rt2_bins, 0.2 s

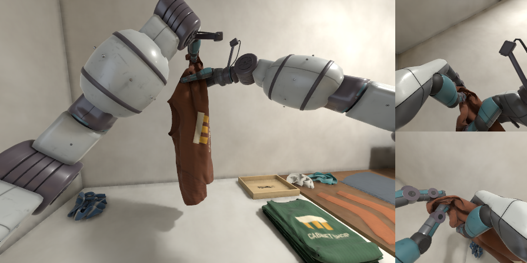R 858 -43 700, 0 98 -18, 100 0 0, 0, tips 21 46 153, 31 61 155, 5 59 153. L 839 -80 794, 91 -17 -37, -36 7 -93, 2, tips 21 -47 152, 31 -70 156, 5 -69 153. Base. Head -8 8. Camera 251 -13 565, 98 -14 -14, -14 -99 0

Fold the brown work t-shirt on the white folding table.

0 128 128 128 128 128 128 255 128 128 128 128 128 128 128 128 128 128 128 130 128 128 128 103 128 150 128 128 112 127 128 115 127 128 128 128 128 128
